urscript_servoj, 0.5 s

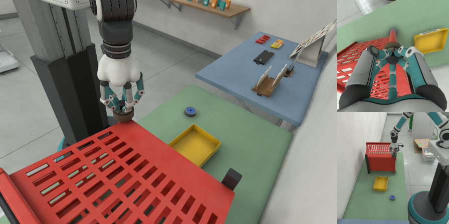R joints 33 39 108 0 32 -38, 484 -273 310, 0 0 -100, 100 10 0, 22, tips 0 -19 145, 18 -6 146, 11 16 145, -11 15 145, -18 -7 146. Torso joints 889. Base. Camera 758 -585 658, -29 68 -67, 88 47 9
servoj([0.5732, 0.6875, 1.8927, -0.0007, 0.5613, -0.6706])
rq_move(220)
set_thumb([0.000, -0.019, 0.145])
set_index([0.018, -0.006, 0.146])
set_middle([0.011, 0.016, 0.145])
set_ring([-0.011, 0.015, 0.145])
set_little([-0.018, -0.007, 0.146])
set_torso([0.889])
set_base([0.000, 0.000, 0.0000])

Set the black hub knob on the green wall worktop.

servoj([0.5737, 0.6782, 1.8991, 0.0066, 0.5598, -1.7405])
rq_move(244)
set_thumb([0.000, -0.007, 0.138])
set_index([-0.002, 0.000, 0.134])
set_middle([0.001, 0.000, 0.134])
set_ring([-0.001, 0.001, 0.135])
set_little([-0.001, 0.001, 0.135])
